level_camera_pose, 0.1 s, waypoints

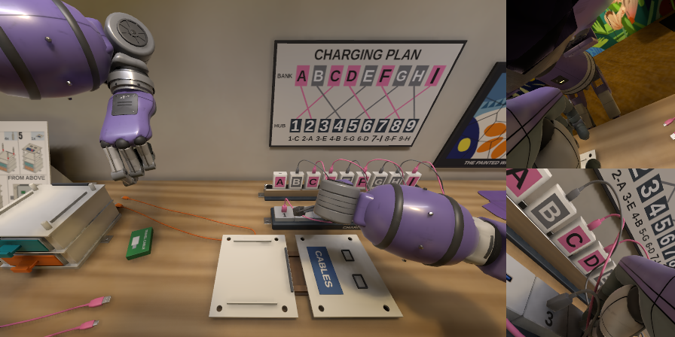R 252 382 381, 44 88 14, 24 -27 93, 0, tips 8 43 123, 16 56 127, 6 45 63, -10 43 56. L -202 187 265, 0 100 0, -23 0 97, 15, tips 17 -25 107, 17 -68 108, 7 -43 74, -10 -40 66. Base. Head 0 33. Camera 440, 0 54 84, 100 0 0
R563596345544588514524473593000t500500500i500500500m500500500r500500500 L450547316500600500477500597015t500500500i500500500m500500500r500500500 B500500500 E500500

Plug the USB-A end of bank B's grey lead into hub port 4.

R563595345544589513519477596000t510522491i505472487r500500501 L450547316501600500476501597015t499500501i500501500 E499500
